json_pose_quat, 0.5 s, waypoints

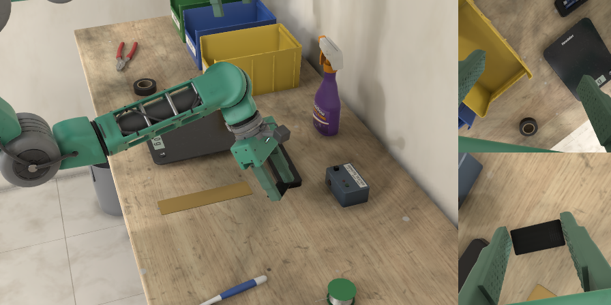R 486 -273 57, 35 -36 -86, -71 -70 1, 54. L 525 150 274, 10 -26 -96, -80 -60 8, 104. Base. Camera 108 -1146 866, 23 76 -60, 95 -31 -2
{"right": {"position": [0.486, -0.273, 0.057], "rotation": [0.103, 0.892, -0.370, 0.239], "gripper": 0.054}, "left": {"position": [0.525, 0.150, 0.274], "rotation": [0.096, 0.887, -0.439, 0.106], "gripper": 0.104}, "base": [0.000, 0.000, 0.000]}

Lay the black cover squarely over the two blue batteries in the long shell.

{"right": {"position": [0.519, -0.105, 0.056], "rotation": [0.029, 0.960, -0.103, 0.258], "gripper": 0.048}}
